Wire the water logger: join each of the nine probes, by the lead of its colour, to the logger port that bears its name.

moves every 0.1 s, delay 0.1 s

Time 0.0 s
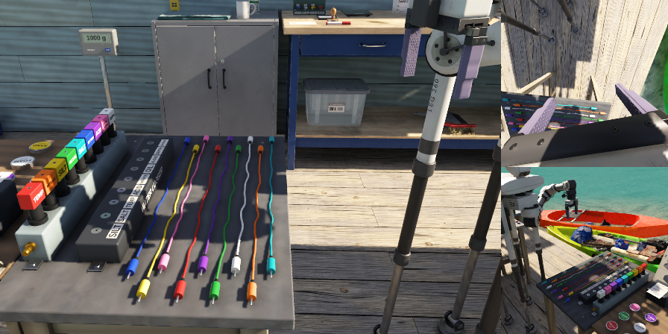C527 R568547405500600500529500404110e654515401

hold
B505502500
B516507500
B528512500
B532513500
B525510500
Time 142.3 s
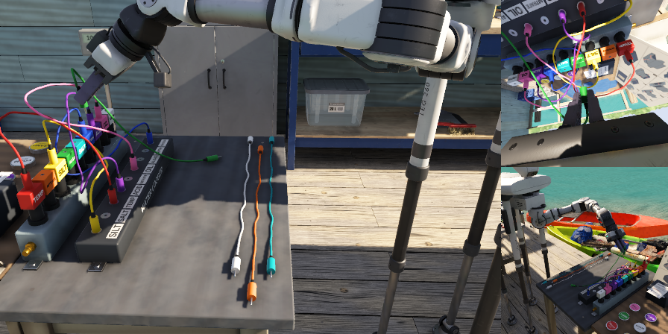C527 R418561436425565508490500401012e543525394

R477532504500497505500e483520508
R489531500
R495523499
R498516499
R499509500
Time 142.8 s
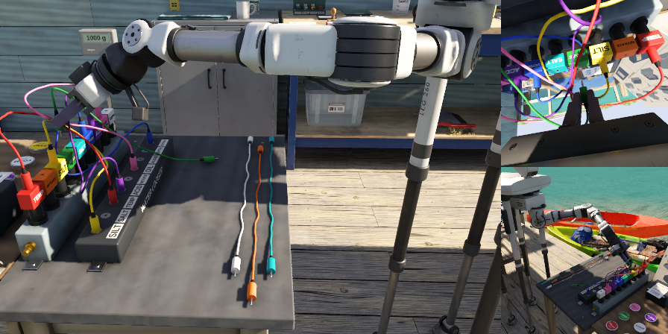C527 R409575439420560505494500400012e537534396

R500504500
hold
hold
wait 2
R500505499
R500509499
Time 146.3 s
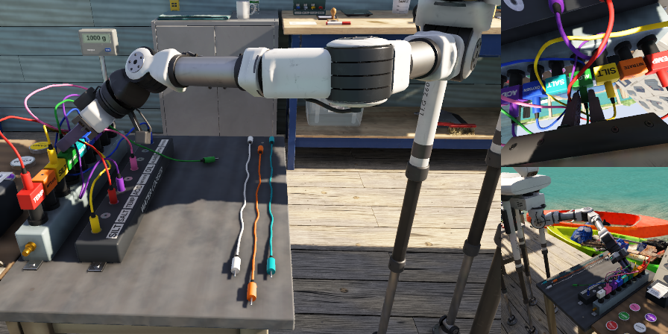C527 R409585438421561504494500400028e537539396

hold
R502498500
R510493500e507492495
R521485499e514486490
R533476498e526481483
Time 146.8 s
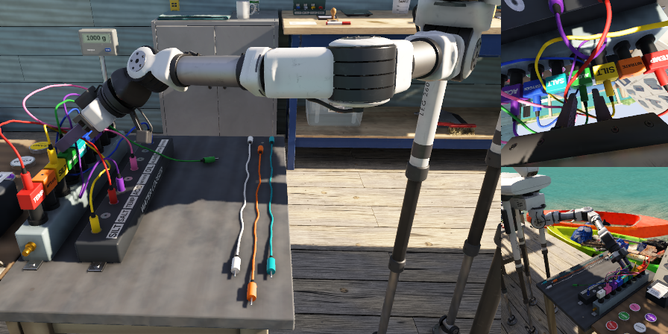C527 R412582438420560504494500400028e540536393

R541470498e531478482
R545468498e535474483
R546467498500499498500
R546468498500497494500
R546470498500495490500e526476495
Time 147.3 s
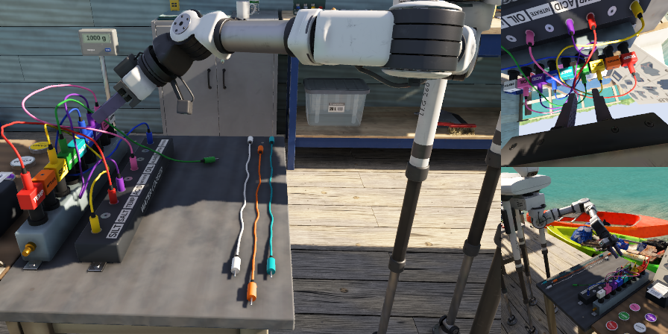C527 R435565437421561503496500400028e558522385

R545473498500493484500e516482499
R543478498501490478503e502489503
R539487503502489476500e490493507
R533497509502489476500e481498510
R527509515503489476500e474499514
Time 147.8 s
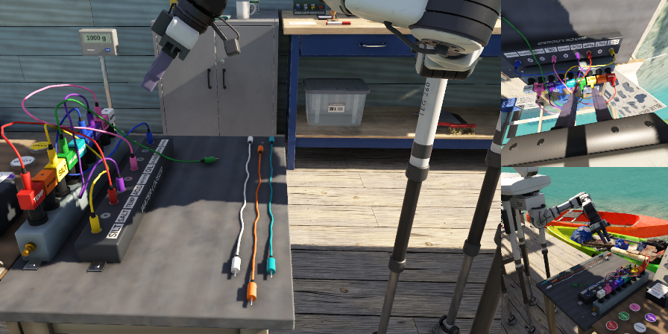C527 R457554437446584494512500401030e559517387

R521520521505488476500
R515531526506488476500
R510537529506488477500
R508540531507489478500
R508540532509489478500e469515520
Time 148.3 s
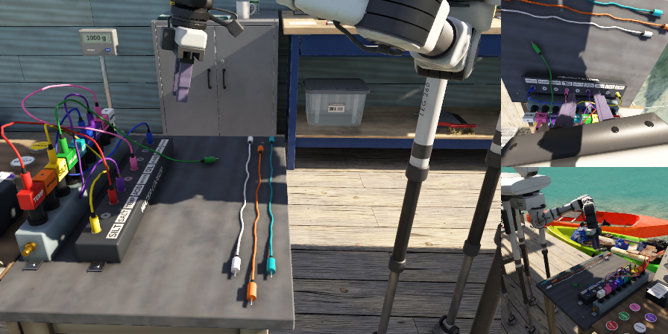C527 R466569450488599496533500406031e541522397

R509539532510489478500e472517519
R508538533510488479500e474525517
R507538534511488480500e477532515
R507537535512489481500
R507534536513489482500
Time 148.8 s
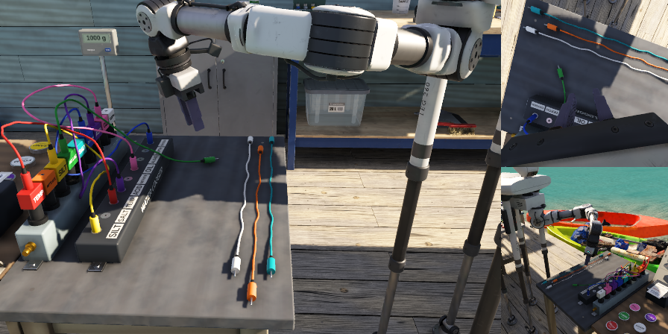C527 R471591468527595516553500415031e527536406

R506531535513490483500
R504528529511492487500
R503526521508494491500
R502520510504497495500
R501513504e498506503
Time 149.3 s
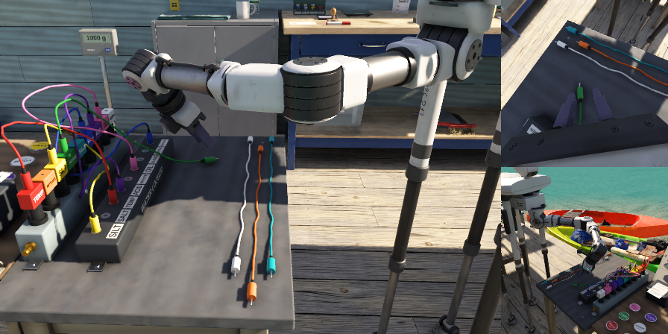C527 R474607483546580538565500424031e523553412

R500506500
hold
hold
R499500500500499500500
hold
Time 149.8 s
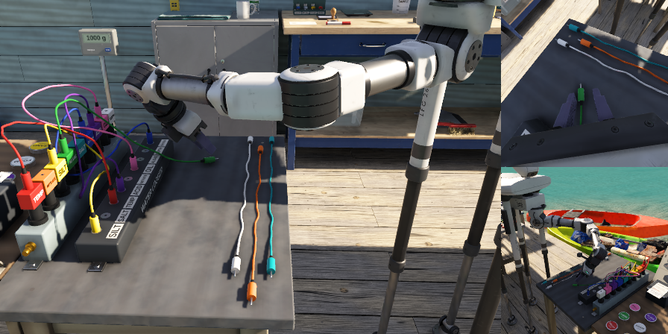C527 R474609483546580538565500424031e523553412

hold
hold
R500505504500504500497
R499510508500508500500
R498514509501509500500
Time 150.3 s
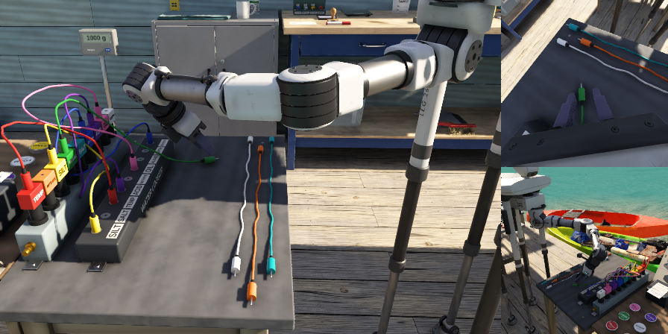C527 R473611485548580536561500421028e521554414

R498514507501507500500
R499512504500504500500
R500508501
R500504500500501501500
R500502500
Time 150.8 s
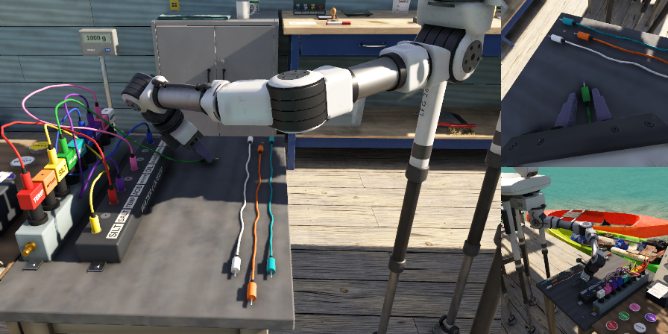C527 R473616487550580533555500416028e519557418

R500500500500500500500
R500500500500500500484
hold
hold
hold
hold
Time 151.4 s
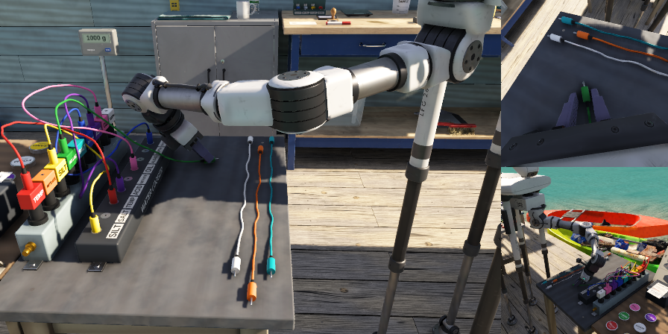C527 R473617487550580533555500416013e519557418

hold
hold
R500504500
R500508500
R500510500
R500510500
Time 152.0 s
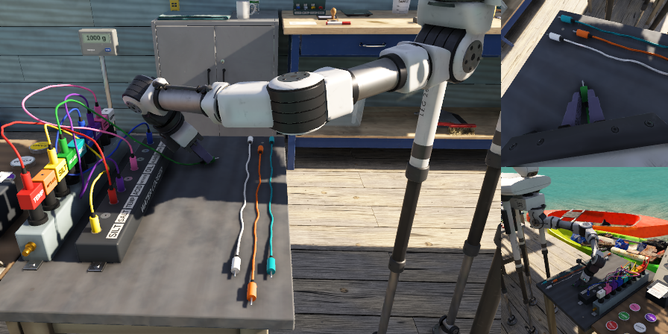C527 R473618487550580533554501416014e519558419

R500507500e500501501
R500506500499500500493e499498501
R500506500499500500493
R500506500499500500493
hold
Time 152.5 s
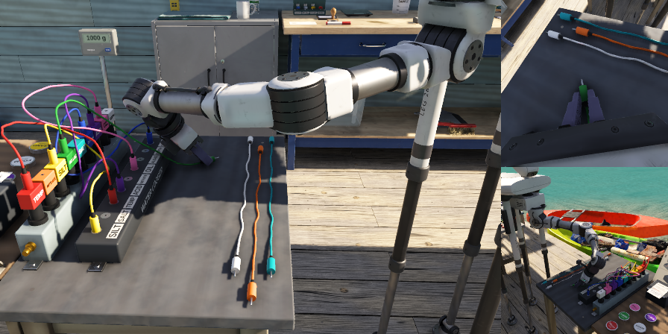C527 R473619487550580533554501416013e519558419

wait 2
R500494500499500501500
R500481499497501503500
R498470497493503510500
R496468496489506517500
R494472496488507520500e505458493
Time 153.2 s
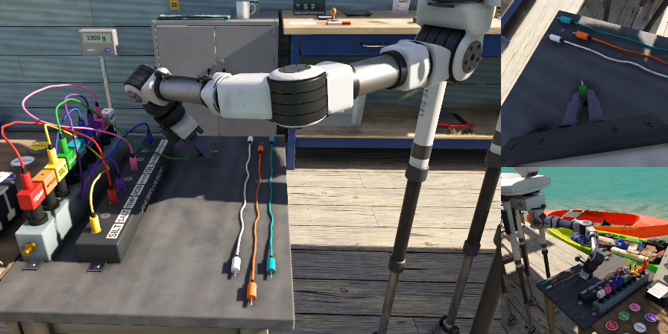C527 R472610486542587526552500414013e519548416

R493478496488507521500
R493481496489507522500
R492481496489508523500
R491481495489508523500
R490481496490507523500e510470495
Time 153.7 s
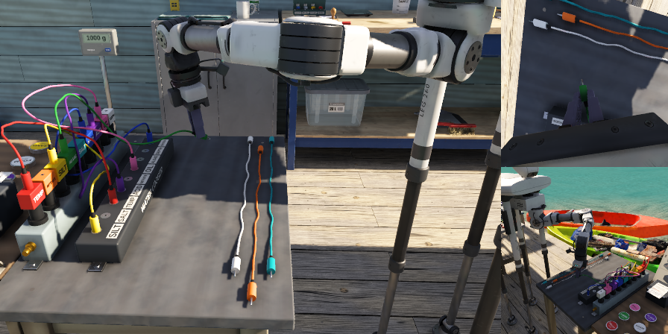C527 R468598484504600502539500408013e524530413

R488482495491508523500e511472495
R487482494492509523500e512476494
R484484493493509523500e513482492
R481484492494509523500e511495489
R476487491495511523500e510509484
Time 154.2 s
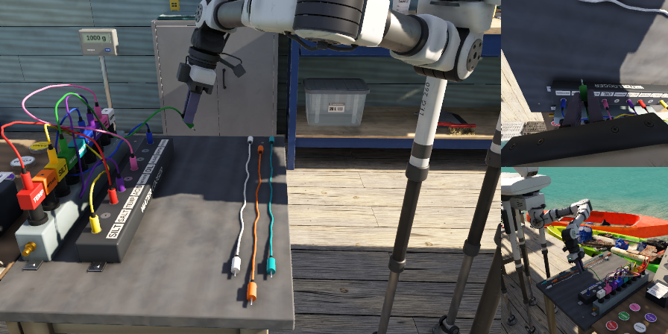C527 R461588481461591490524500403013e530520409

R471490489496512523500
R465496485497513523500
R461502483498514521500
R463512485499512517500e508524484
R469521489500509513500e503528489
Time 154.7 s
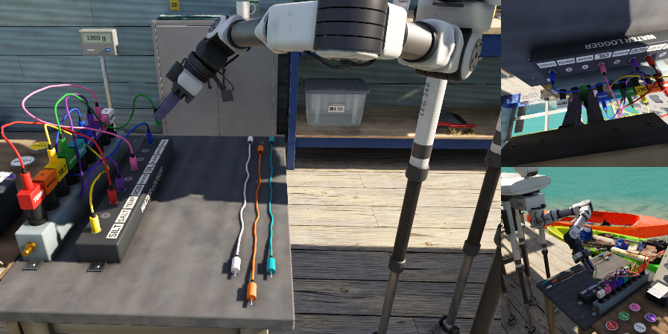C527 R443586474426568499501500400013e535529400

R479523494501505508500e499525495
R489520497
R496515500500500501500
R498509500
R499504500
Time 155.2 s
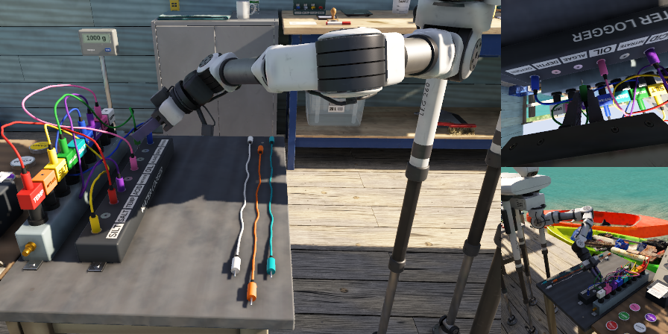C527 R436596472420560504495500400013e534538398

hold
hold
hold
hold
R501506500
R501511501
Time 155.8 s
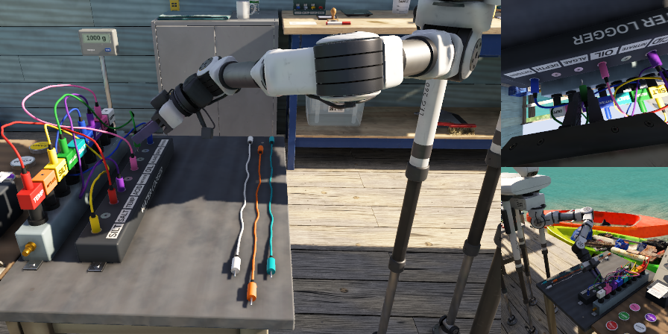C527 R436597472420560504495500400013e534539398

R501511501
R500507500
R500506500
R500507500
R500508500e498501502
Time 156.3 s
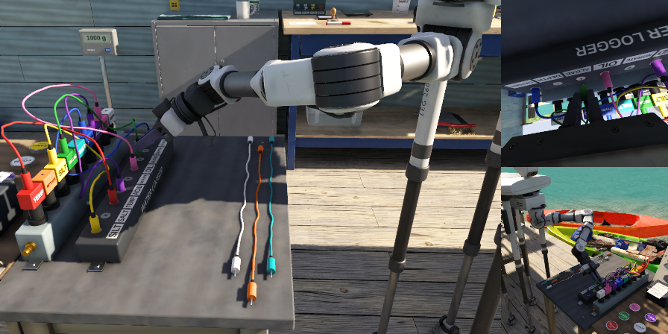C527 R436602472420560504495500400013e534542399

R500508500e498501502
Re499502501
hold
hold
hold
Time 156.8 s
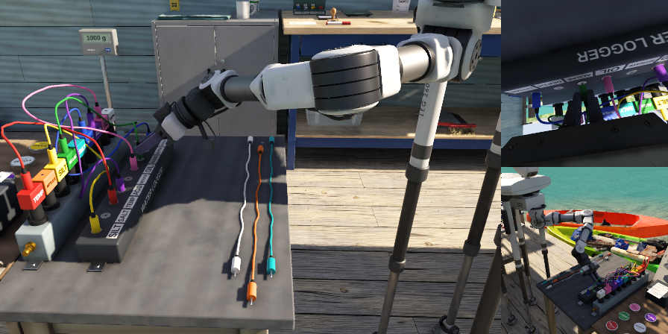C527 R436603472420559504495500400013e533543399

R500507500500501498500
R499512500
R499515499500500497500
R499517499500499496500
R500514499
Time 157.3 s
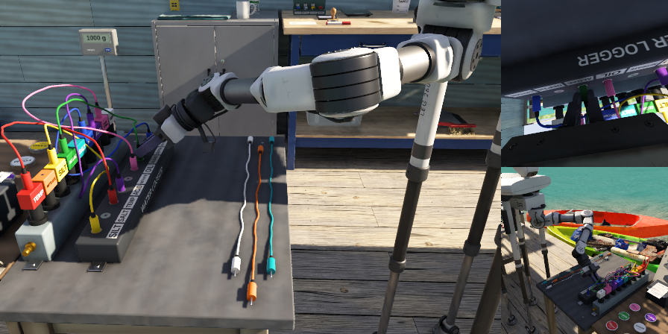C527 R436605472420560505494500400013e533544399

R499515499
R499515500500500496500
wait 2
R500510499500500497500
R500506499500500498500
R500502500
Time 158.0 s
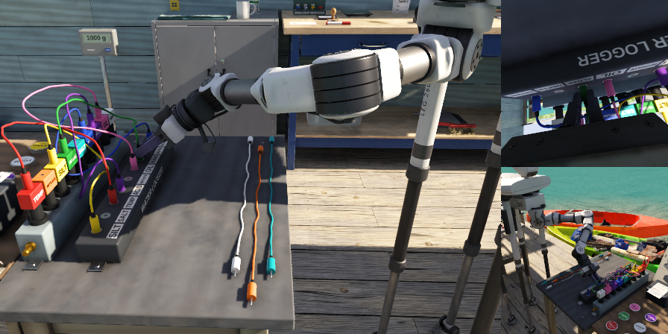C527 R436605472420560505494500400013e533544399

R500499500500500499500
hold
hold
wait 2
R500499500500500500515
hold
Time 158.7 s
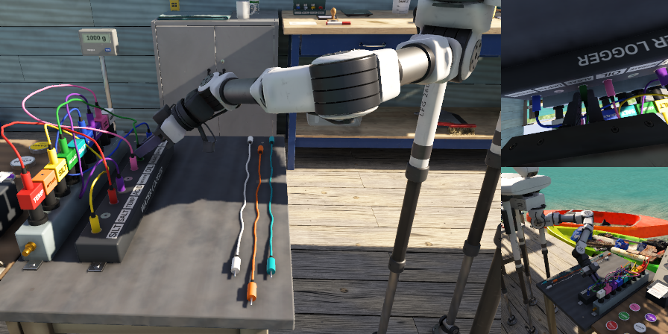C527 R436605472420560505494500400013e533544399

hold
hold
hold
hold
R506496499e502493499
R517488499
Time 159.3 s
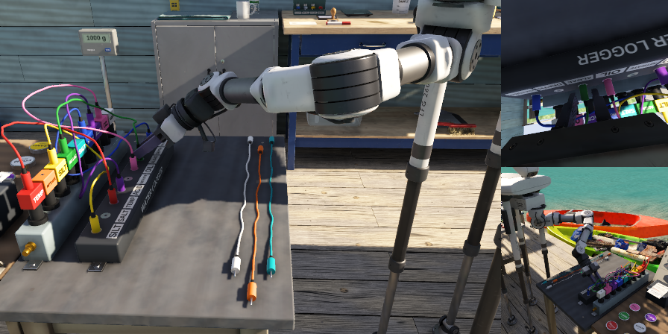C527 R437604472420560505494500400028e534543398

R529479498
R539472498500499499500e520477485
R539473498500494495500e513471493
R533481498500487487500
R528490500501481482500
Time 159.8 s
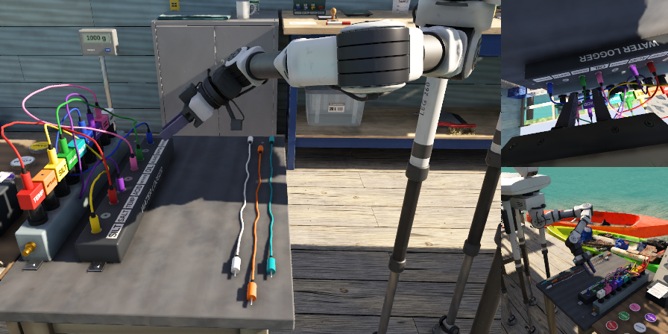C527 R455591471426567498504501400028e540531395

R526493503502480480500
R526496507504480480504e483488520
R525498510505480481500e483492519
R525501513506480482500e483499518
R524504517508480482500e484506515
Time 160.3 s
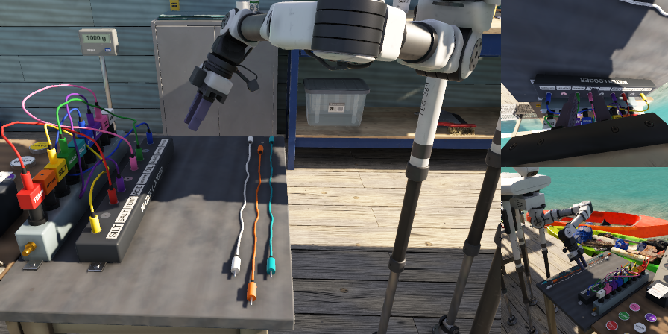C527 R468590475458589482540500408028e532525404

R524507519509480483500e485510514
R523507521510480484500
R522508522512480485500
R522509523513480486500
R522509524514480487500
